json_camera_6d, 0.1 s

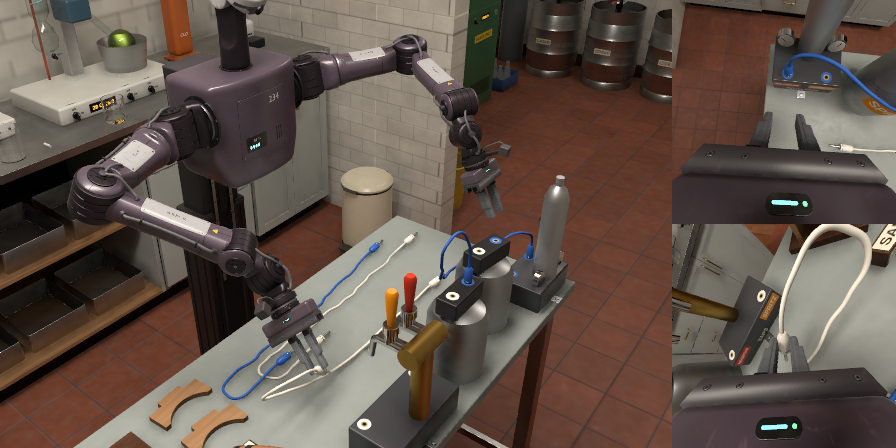R -38 279 1346, 50 86 -10, -83 51 23, 16. L 401 -35 1729, 39 90 20, -62 42 -66, 32. Base. Camera 1041, -2 -85 -52
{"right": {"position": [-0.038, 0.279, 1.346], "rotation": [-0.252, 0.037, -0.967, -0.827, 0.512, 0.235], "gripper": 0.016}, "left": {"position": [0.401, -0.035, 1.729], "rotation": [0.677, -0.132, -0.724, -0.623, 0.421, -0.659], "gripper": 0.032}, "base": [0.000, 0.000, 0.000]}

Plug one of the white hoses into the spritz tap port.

{"right": {"position": [-0.016, 0.288, 1.303], "rotation": [-0.173, -0.183, -0.968, -0.867, 0.495, 0.061], "gripper": 0.000}, "left": {"position": [0.402, -0.034, 1.729], "rotation": [0.677, -0.131, -0.724, -0.624, 0.420, -0.659], "gripper": 0.032}, "base": [0.000, 0.000, 0.000]}
